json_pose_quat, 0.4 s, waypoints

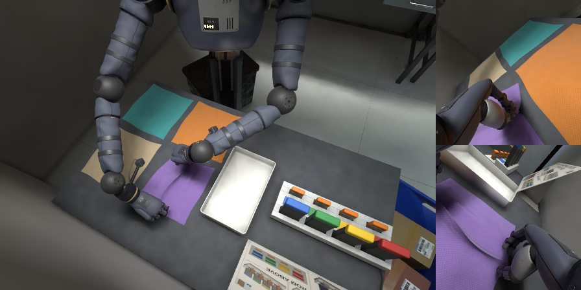R 631 -213 16, 1 2 -100, 41 91 2, 31, tips 15 12 124, 23 61 125, 7 55 126, -10 40 66, -21 39 59. L 436 -129 41, 1 -1 -100, 43 90 0, 0, tips 13 -33 124, 22 -43 123, 7 -45 124, -10 -43 56, -22 -42 50. Base. Camera 820 72 891, -47 -9 -88, -7 100 -6
{"right": {"position": [0.631, -0.213, 0.016], "rotation": [0.003, 0.212, 0.977, 0.009], "gripper": 0.031, "thumb": [0.015, 0.012, 0.124], "index": [0.023, 0.061, 0.125], "middle": [0.007, 0.055, 0.126], "ring": [-0.010, 0.040, 0.066], "little": [-0.021, 0.039, 0.059]}, "left": {"position": [0.436, -0.129, 0.041], "rotation": [0.004, 0.221, 0.975, -0.003], "gripper": 0.000, "thumb": [0.013, -0.033, 0.124], "index": [0.022, -0.043, 0.123], "middle": [0.007, -0.045, 0.124], "ring": [-0.010, -0.043, 0.056], "little": [-0.022, -0.042, 0.050]}, "base": [0.000, 0.000, 0.000]}

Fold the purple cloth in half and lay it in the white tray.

{"right": {"position": [0.629, -0.216, 0.011], "rotation": [0.000, 0.212, 0.977, 0.008], "gripper": 0.009, "thumb": [0.016, 0.029, 0.122], "index": [0.023, 0.054, 0.124], "middle": [0.006, 0.049, 0.123], "ring": [-0.010, 0.040, 0.063], "little": [-0.020, 0.039, 0.056]}, "left": {"rotation": [-0.001, 0.222, 0.975, -0.001], "thumb": [0.017, -0.056, 0.116], "index": [0.020, -0.037, 0.120], "middle": [0.005, -0.037, 0.120], "ring": [-0.011, -0.043, 0.056], "little": [-0.021, -0.042, 0.050]}}
